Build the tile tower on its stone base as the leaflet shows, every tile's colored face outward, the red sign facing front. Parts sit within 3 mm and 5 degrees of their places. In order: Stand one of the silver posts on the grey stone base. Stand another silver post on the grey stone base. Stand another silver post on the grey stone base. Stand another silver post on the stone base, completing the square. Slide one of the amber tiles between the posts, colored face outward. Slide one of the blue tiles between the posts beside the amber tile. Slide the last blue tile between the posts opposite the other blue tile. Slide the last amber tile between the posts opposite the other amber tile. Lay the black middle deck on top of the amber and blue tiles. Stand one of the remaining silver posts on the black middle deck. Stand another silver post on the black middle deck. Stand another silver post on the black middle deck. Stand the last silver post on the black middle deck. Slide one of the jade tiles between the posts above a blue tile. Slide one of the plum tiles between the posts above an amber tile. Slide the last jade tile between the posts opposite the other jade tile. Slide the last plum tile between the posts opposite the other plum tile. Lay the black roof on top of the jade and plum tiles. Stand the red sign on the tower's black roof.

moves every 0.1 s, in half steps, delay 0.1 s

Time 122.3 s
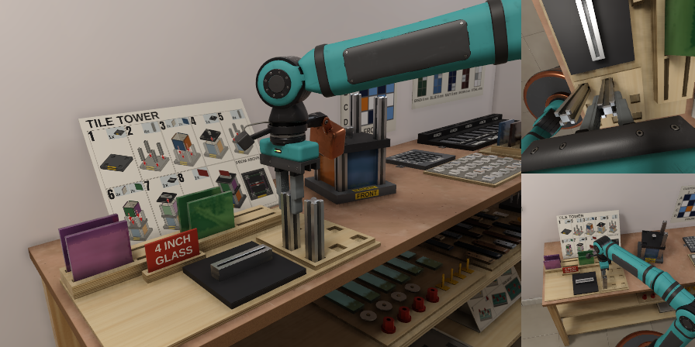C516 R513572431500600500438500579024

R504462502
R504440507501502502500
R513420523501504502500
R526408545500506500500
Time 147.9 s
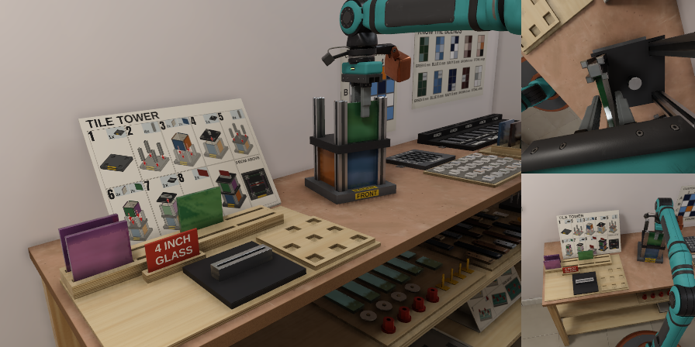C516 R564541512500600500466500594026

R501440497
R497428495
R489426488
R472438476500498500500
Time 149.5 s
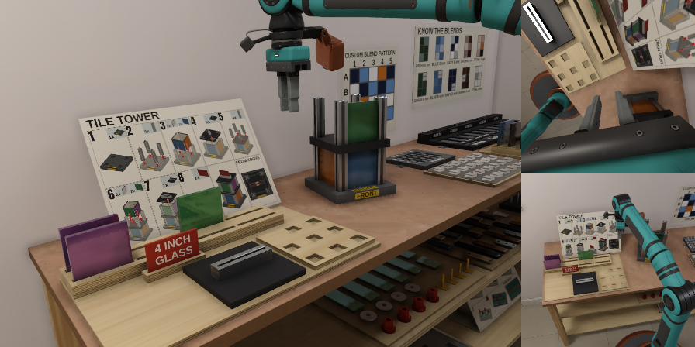C516 R512533472501600501456500590026

R381542406498488501500
R381542406498488501500
R381542406499490503500
R381542406498490501500
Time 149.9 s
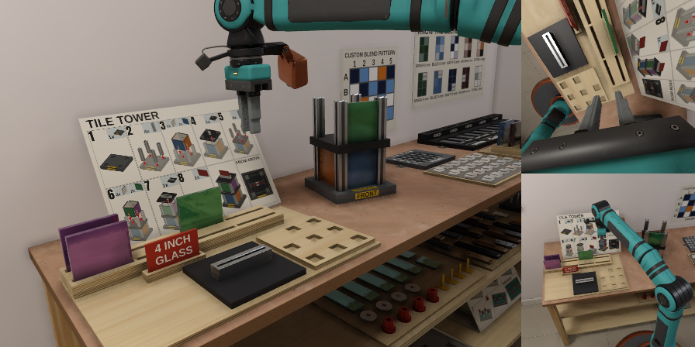C516 R491541455501600501450500586026

R381540406498490501500
R380540407498490501500
R380540407499490503500
R380538407499490503500
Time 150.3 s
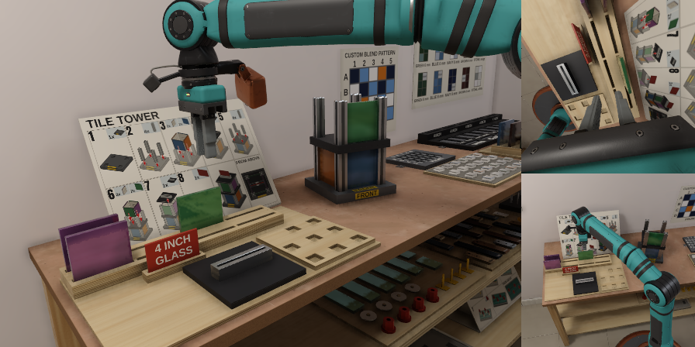C516 R470548439501600501445500583026

R380536407499492503500
R379536410498492501500
R383538412498494501500
R394538422
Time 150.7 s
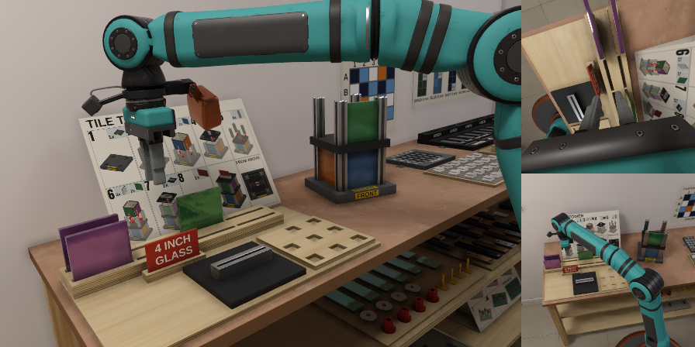C516 R449555423501600501440500580026

R411534432498496501500
R435530450
R459524467
R479516483499500503500
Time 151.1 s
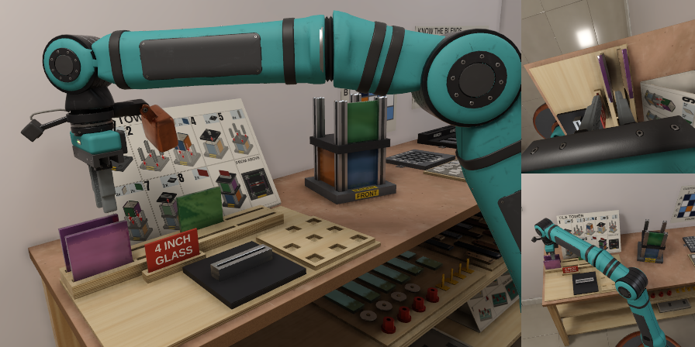C516 R434561412501600500439500579026

hold
hold
R502498499
hold
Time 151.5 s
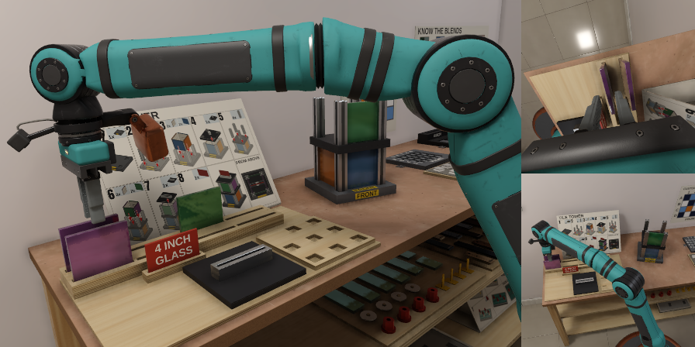C516 R431563410500600500439500579026

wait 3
R504494499
hold
hold
R503496501
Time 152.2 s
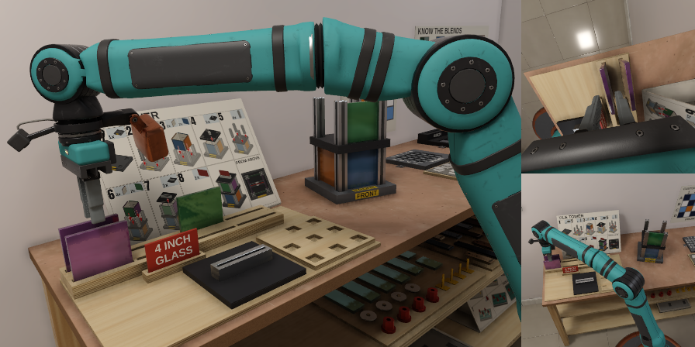C516 R431563410500600500439500579026

hold
hold
R504508499
R504522499
R503544501
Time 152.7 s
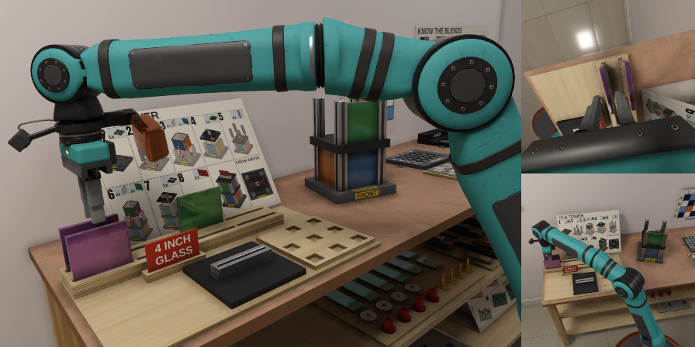C516 R432565410500600500439500579026

R502558499
R502558499
R503542498
R503522498
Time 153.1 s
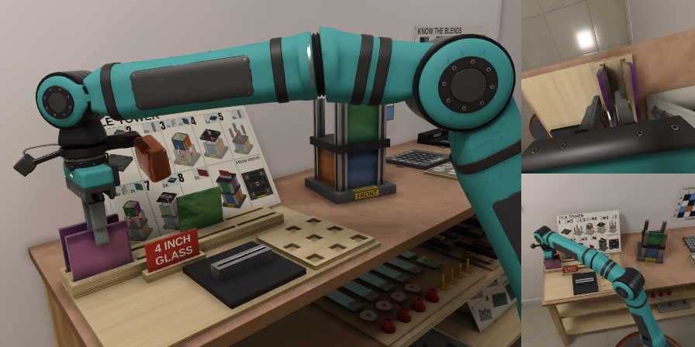C516 R431575410500600500439500579026

hold
hold
hold
R503496501500500500474
hold
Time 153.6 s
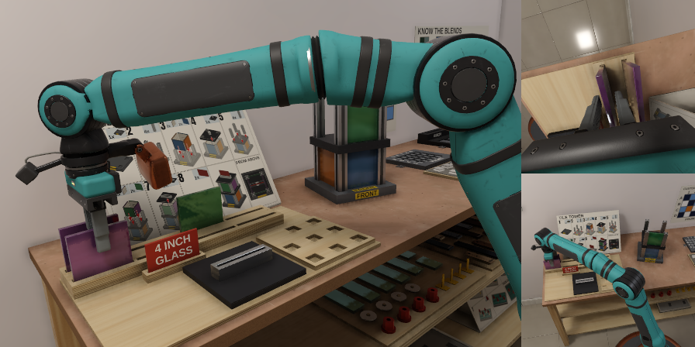C516 R432576410500600500439500579025

hold
hold
R502494499
R502486499
R502472499
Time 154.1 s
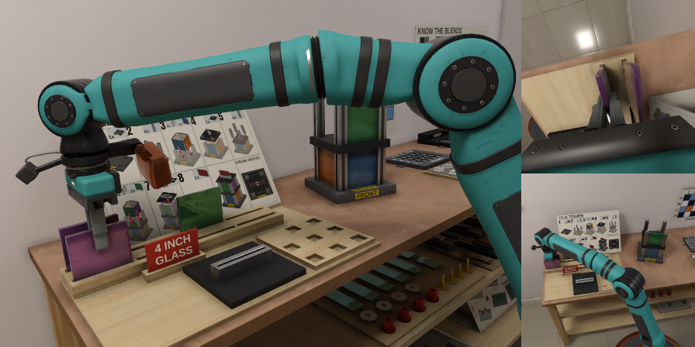C516 R432576410500600500439500579008

R504448499
R507428503
R516412513
R532408526
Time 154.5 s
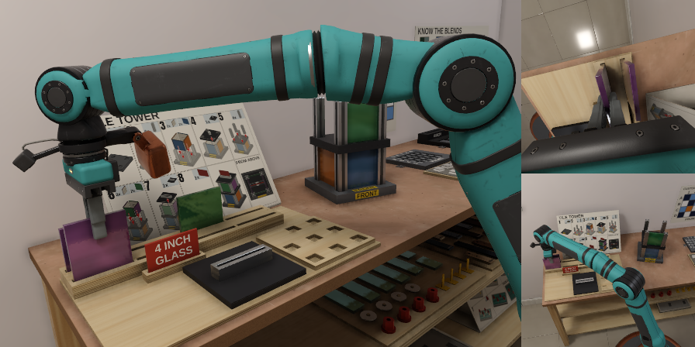C516 R432569411500600500439500579008

R557408549500498500500
R579410567500494500500
R596418585500488500500
R605424591500484500500
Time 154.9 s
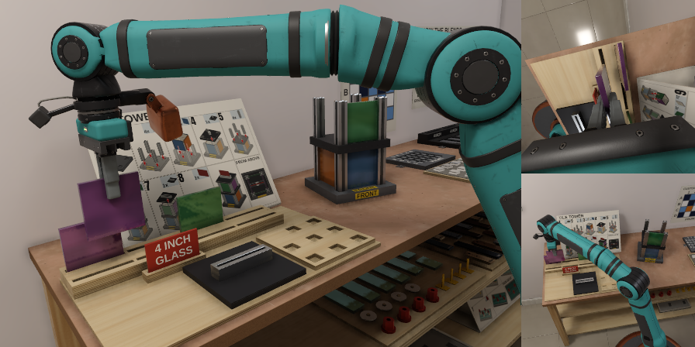C516 R439554418500600500438500578008

R610432595502480499500
R612436595502476499500
R614442597503472498500
R615442599503468498500
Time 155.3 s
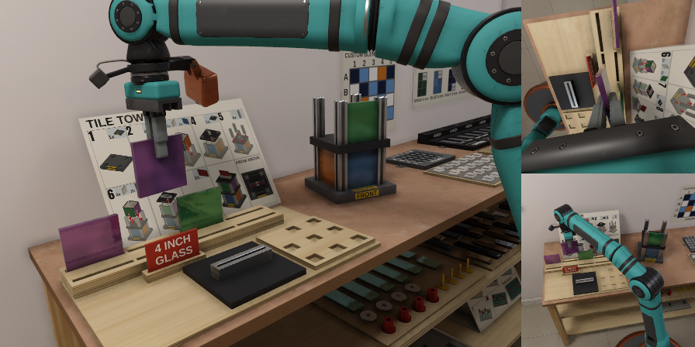C516 R458542434500600500429500570008

R616444598503466498500
R616444598503464498500
R618444597503464498500
R618444597504462499500
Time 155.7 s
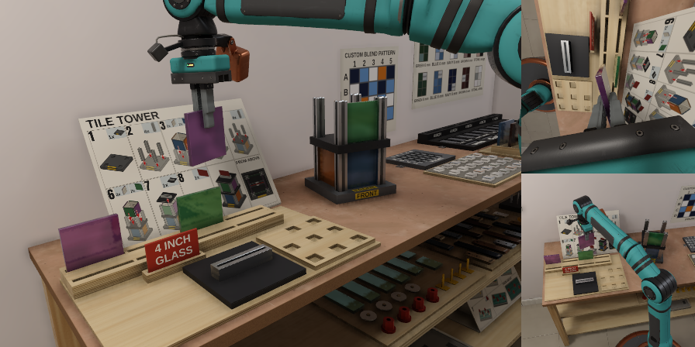C516 R478532452501600501416500555008

R620446595504460499500
R620446595504460499500
R621448597503458498500
R621450597502458499500
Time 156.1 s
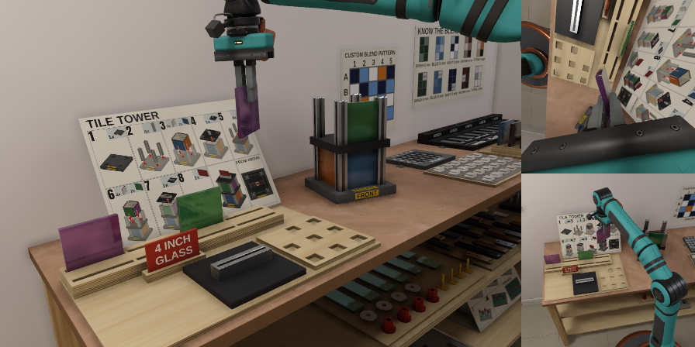C516 R500522471501600503405500531008

R622454596502458499500
R622456596504460499500
R624462598504462499500
R624464598504464499500
